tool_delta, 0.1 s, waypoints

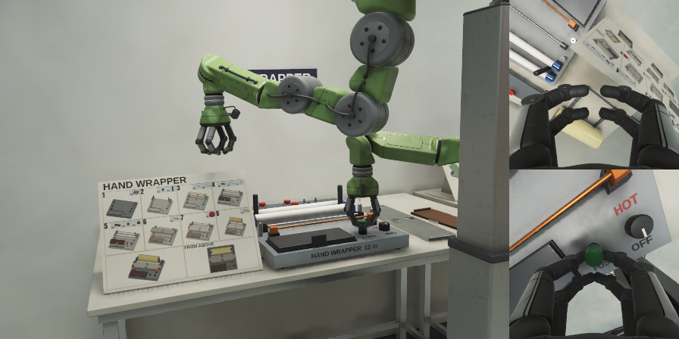R 312 376 1238, 0 100 1, 98 0 -21, 19, tips 18 -17 146, 18 18 146, -18 5 143, -18 -6 142. L -119 150 1270, 0 100 0, -61 0 -80, 14, tips 18 15 131, 18 -15 131, -18 -15 130, -18 15 131. Base. Camera 462, -1 15 99, 100 4 0

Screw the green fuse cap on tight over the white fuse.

R506486501499500600486t500518493i500474488m500485492r500515492 L499500501500500500499t500500500i500500500m500500500r500500500 B500500500
